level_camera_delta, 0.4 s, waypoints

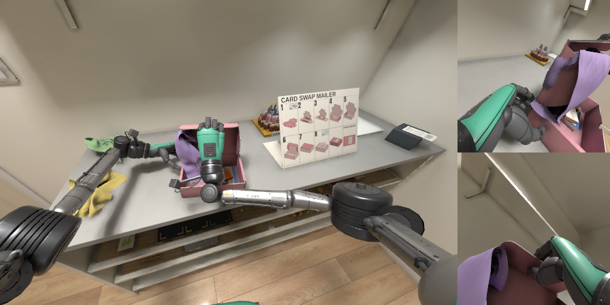R -73 270 441, -10 9 99, -1 -100 9, 0, tips 15 39 124, 22 51 126, 4 52 124, -12 52 122, -28 55 109. L -174 439 444, 76 53 -37, -43 0 -90, 51, tips 15 -14 124, 21 -80 125, 4 -81 125, -13 -81 122, -28 -83 109. Base. Head -6 33. Camera 492, 1 66 75, 100 -1 0

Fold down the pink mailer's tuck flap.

R500520500515500501501t506538478i497477487m501491495r501491495l501497499 L500500500500500500499t500500500i500503500m500500500r500500500l500500500 B500500500 E501500
